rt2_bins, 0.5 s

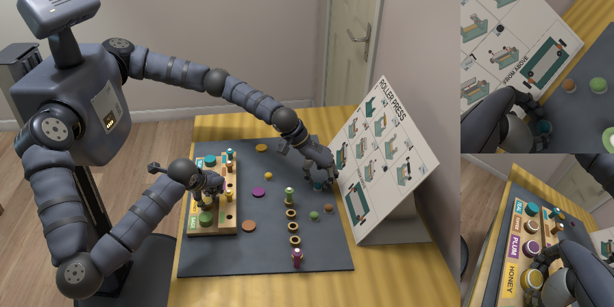R 403 -110 51, 0 0 -100, 24 97 0, 31, tips 15 24 124, 24 70 125, 6 70 125, -10 43 56, -22 42 50. L 715 11 37, 0 0 -100, -99 16 0, 30, tips 15 -26 124, 24 -71 125, 7 -71 125, -10 -41 66, -21 -39 59. Base. Camera 679 -893 848, -19 77 -61, 98 17 -9

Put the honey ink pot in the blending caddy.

0 128 128 122 128 128 128 214 128 128 128 128 128 128 128 128 128 128 128 128 128 128 128 128 128 120 128 128 128 163 128 131 128 128 127 128 128 128 128 128 128 128 128 128 128 128 128 128
